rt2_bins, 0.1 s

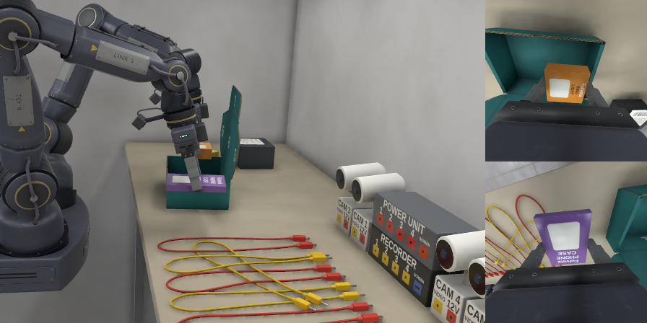R 409 -241 119, 27 -4 -96, 13 99 0, 84. L 450 60 114, 17 -2 -98, 10 100 0, 74. Base. Camera 234 -1405 466, 22 94 -25, 97 -21 7

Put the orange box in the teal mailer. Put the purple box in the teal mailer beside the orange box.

0 128 129 128 127 128 129 66 128 128 128 128 128 128 88 128 128 128
